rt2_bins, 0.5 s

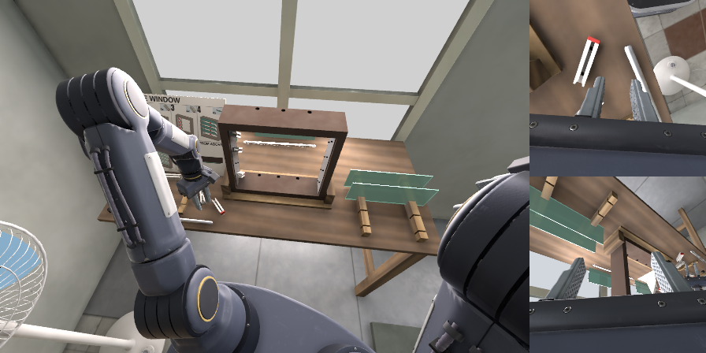R 425 -243 377, 22 38 -90, -87 50 0, 81. L 353 391 68, -17 -14 -98, -96 24 13, 31. Base. Camera 42 31 750, 57 24 -78, 39 -92 0

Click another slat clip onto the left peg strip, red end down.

0 128 128 128 128 128 128 67 152 125 139 71 130 87 183 128 128 128
